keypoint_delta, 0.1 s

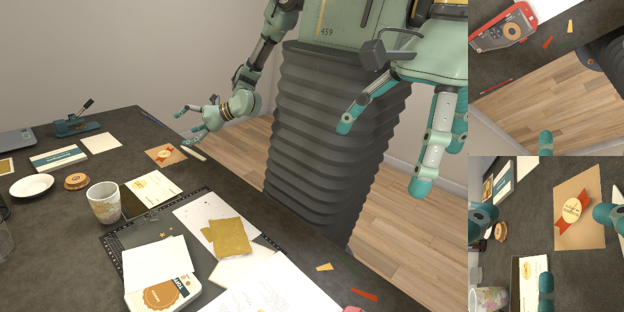R -145 411 819, -85 50 15, 49 87 -8, 95, tips 0 -55 147, 48 27 147, -48 28 147. L 228 160 291, 0 100 0, -67 0 75, 142, tips 0 82 147, 71 -41 147, -71 -41 147. Camera 531, 3 53 85, 100 -5 0

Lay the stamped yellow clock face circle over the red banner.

R508473499499494500502503500t500500500i501500500m500500500 L500500500500500500500500500
